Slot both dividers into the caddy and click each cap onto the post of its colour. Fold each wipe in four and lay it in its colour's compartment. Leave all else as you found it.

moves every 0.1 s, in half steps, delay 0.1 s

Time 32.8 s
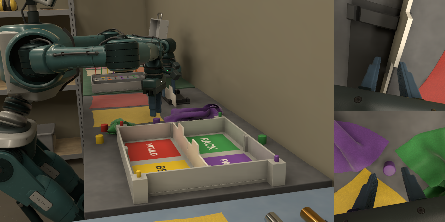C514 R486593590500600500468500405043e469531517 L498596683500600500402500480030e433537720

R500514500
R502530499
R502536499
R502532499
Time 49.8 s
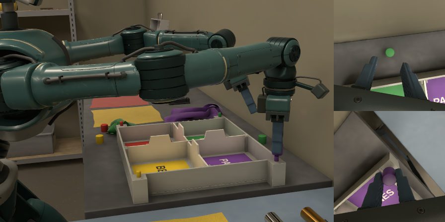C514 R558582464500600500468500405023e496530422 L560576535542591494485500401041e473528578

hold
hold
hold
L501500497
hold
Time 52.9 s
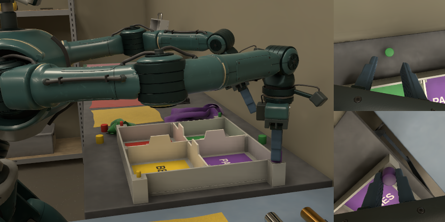C514 R558587464500600500468500405023e496532422 L560576534542590493485500401041e473528578

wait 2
R503520501
R503510501
R501502502
R501496502
R501494502
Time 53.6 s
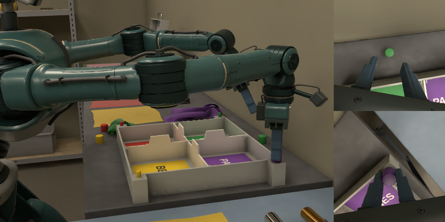C514 R558587464500600500468500405023e496532422 L560576534542591494485500401041e473528578

hold
hold
R501496502502500499520
R501498502
hold
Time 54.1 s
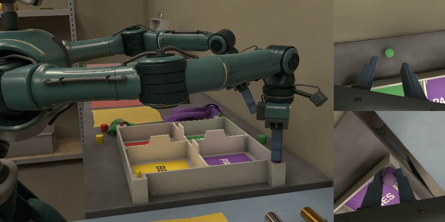C514 R558586464501600500468501405033e496531422 L560576534542591494485500401041e473528578

hold
hold
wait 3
R499502498
hold
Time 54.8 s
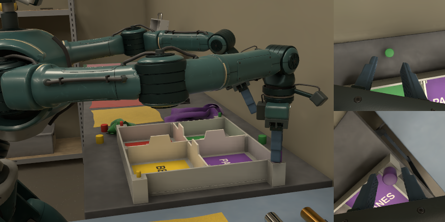C514 R558586464500600501468501405043e496532422 L560576534542591493485500401041e473528578

hold
hold
R500484500 L503510501
R500468500 L506522499
R501460502 L511538496
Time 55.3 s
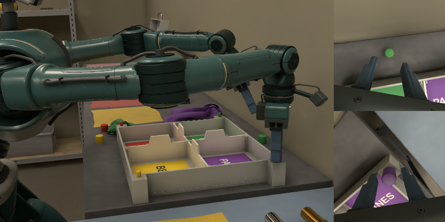C514 R558584464500600500468501405043e496530422 L560578534542591493485500401041e473529577

R500462500 L516546495
R500462500 L517550497e509520476
R500466500 L516550495
R500478500 L514548496
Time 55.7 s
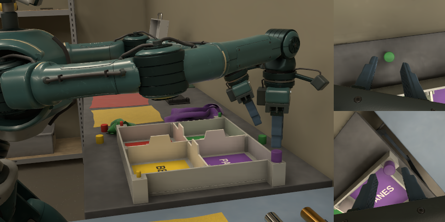C514 R558576464500600501468501405043e496527422 L564588534542591494485500401041e475534572

L512550497
L509542499
L506530499
L502514499
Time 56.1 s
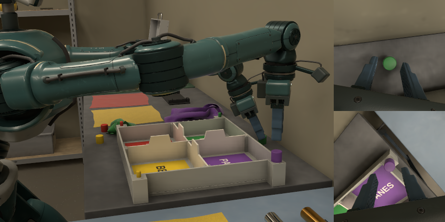C514 R558574464500600501468501405043e496526423 L566597533542591493485500401041e475540569

hold
hold
hold
hold
L500500500500500500460
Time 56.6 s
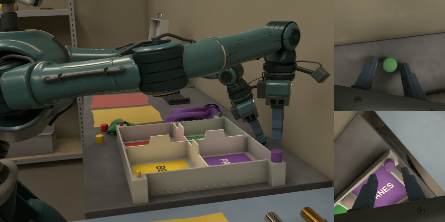C514 R558574464500600501468501405043e496526423 L566599533542591494485500401041e475540569

hold
hold
hold
hold
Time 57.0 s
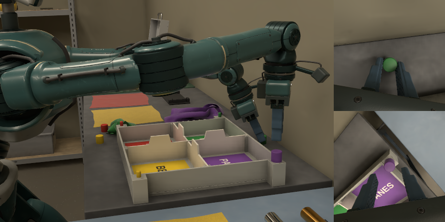C514 R558574464500600501468501405043e496526423 L566599533542591494485500401023e475540569

hold
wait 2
L498484501
L496466500
L494446501
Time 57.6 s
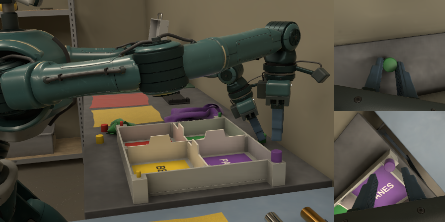C514 R558574464500600501468501405043e496526423 L566595533542591494485500401023e475538570

L489436502
L485434507
L483438510e492458526
L474454523e486466543
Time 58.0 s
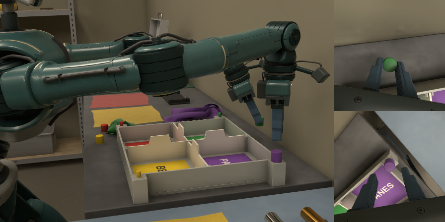C514 R558574464500600501468501405043e496526423 L563581534542590494485500401023e474530575

L465472535e481478558
L458490546e476488568
L452498552e471490571
L451502555
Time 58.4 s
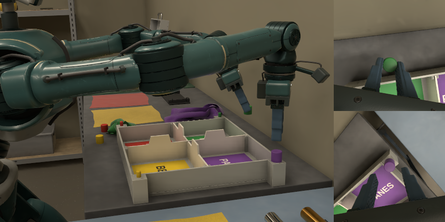C514 R558574464500600501468501405043e496526422 L554577543543590494485500401023e468526589

L450502556499500503500
L451502555
L452502552
L460502543
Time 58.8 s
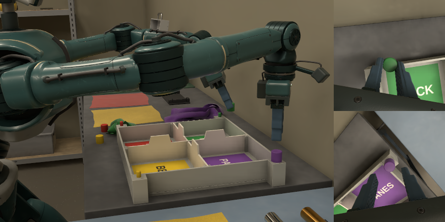C514 R558574464500600501468501405043e496526423 L543578555542591493485500401023e459527603

L472500531
L487500517
hold
L500502500
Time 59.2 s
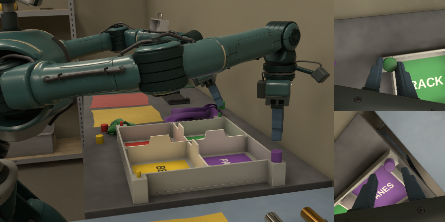C514 R558574464500600501468501405043e496526423 L540577560542591493485500401023e456527608

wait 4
L501500502
hold
hold
hold
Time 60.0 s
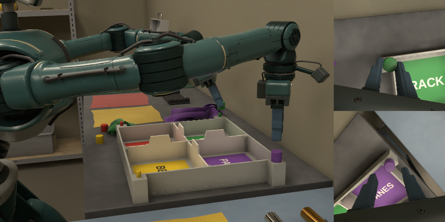C514 R558574464500600501468501405043e496526423 L540578560542591494485500401023e456527608

L498502501
L497506502
L495508503
L494510501
L496514500
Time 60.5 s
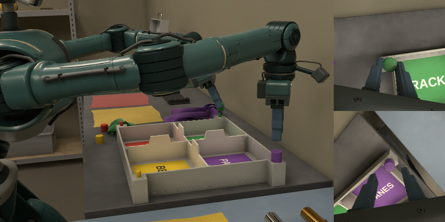C514 R558574464500600501468501405043e496526423 L539579560542591494485500401023e455528609

L498516501
L498514501
L500514500
L500516500e500500500
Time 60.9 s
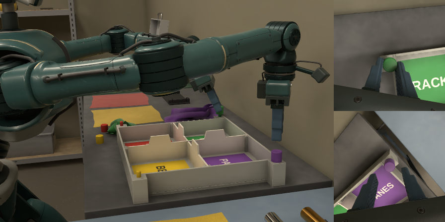C514 R558574464500600501468501405043e496526423 L539582560542591494485500401023e455529609

L500514500
L500510500
L498510501
hold
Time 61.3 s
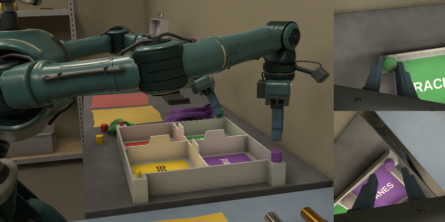C514 R558574464500600501468501405043e496526422 L539584560543590494485500401023e455529609

hold
L498512501
L498516501
L498520501
L498522501
hold
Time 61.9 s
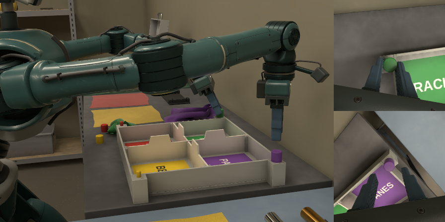C514 R558574464500600501468501405043e496526422 L539584560543590493485500401023e455529609

hold
L498514501
L498508501
L498502501
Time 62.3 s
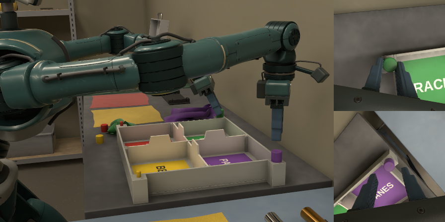C514 R558574464500600501468501405043e496526422 L539584560543590494485500401023e455529609

R501500502 L498496501
hold
hold
hold
L498498501500500500519
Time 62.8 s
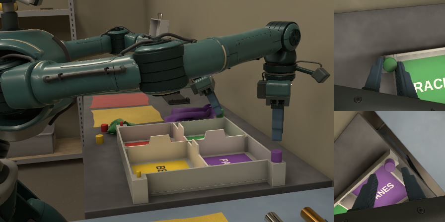C514 R558574464500600501468501405043e496526423 L539584560542591494485500401023e455529609

L498500501
hold
hold
hold
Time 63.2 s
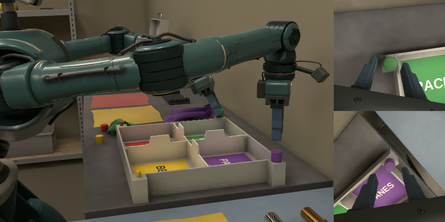C514 R558574464500600501468501405043e496526423 L538584561542591494485500401042e455529609

hold
R485500514500498500500 L497486499
R468502529498496501500 L493470500
R449502547500494500500 L486456504
R436502560500492500500 L480450505
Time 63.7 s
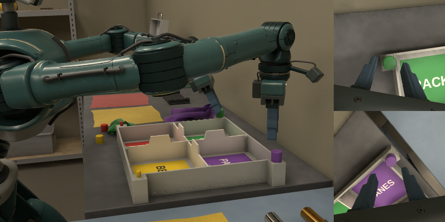C514 R553574468500600500470500405043e495526421 L537580561542591494485500401042e454527610

R432502565500492500500 L471458513500498504500
R431502567500492500500 L460474522501496509500e475482520
R431502567500492500500 L451488532500496512500e467488527
R430502566501492502500 L444498539501496513500e464492529
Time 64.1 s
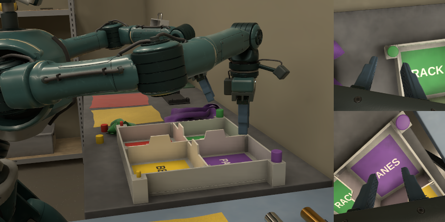C514 R538575483501600500475500403043e495526422 L530572564539592495486500401042e448523614

R430504566501492502500 L442502540501496513500
R431504567500492500500 L441504538501496513500
R431504567500492500500e507488538 L441504538501494513500
R428504567500490500500e507490543 L441504538501494513500
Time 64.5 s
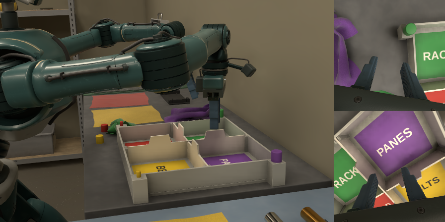C514 R523576497501600500481500402043e497525428 L517573573530595496490499401042e439523621

R430504566501490502500e507496547 L441504538501496513500
R430502566501492502500 L442502540500496512500
R430502566500492500500 L442502540501494513500
R429502568500492500500 L442502540501494513500
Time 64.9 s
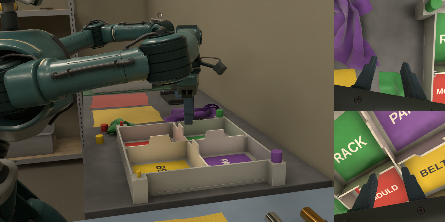C514 R508576511500600500488500401043e498524439 L505573581521598498494499400042e430525626

R431504567500492500500 L441502538501496513500
R430504566500492500500 L441502538501496513500
R430504566501492502500 L443502537501496513500
R430504566501490502500 L444502539499496514500
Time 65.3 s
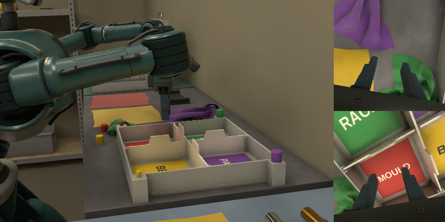C514 R492577526500600500494500400043e497523454 L492574590512599499497500400042e420526630

R432504565500492500500 L444502539500494512500
R433502564500492500500 L443502537500494512500
R443502553500492500500 L453502531502496511500
R462502537 L469502521501498509500
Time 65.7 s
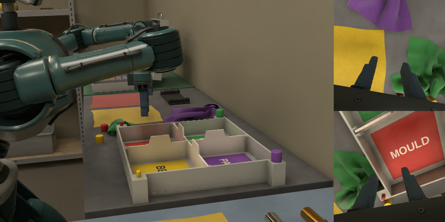C514 R478578540500600500501500400043e494523469 L480574598503600499502499400042e411529632

R481500519 L483500510
R494500506
R500500500
hold
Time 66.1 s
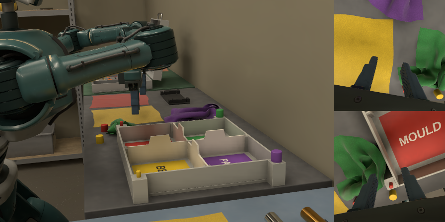C514 R474578544500600500502500400043e493523472 L476574600500600500502500400042e409529632

B499500500
B491502500
B477507500
B463511500
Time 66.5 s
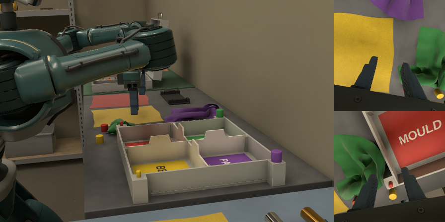C514 R470578544500600500501500400043e488523472 L473574600499600500502500400042e405529633

B453514501
B450515501
B454514500
B465511500
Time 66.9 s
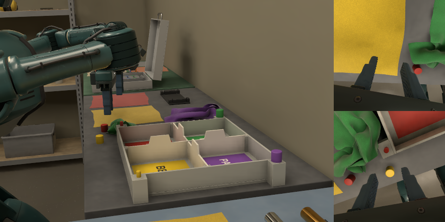C514 R448578546500600500502500400043e467523474 L450574603500600500502500400042e383529635

B479506500
hold
hold
hold
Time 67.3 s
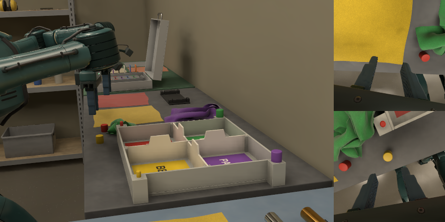C514 R443578546500600500502500400043e461523474 L445574603500600500502500400042e377529635

hold
hold
hold
R503510501
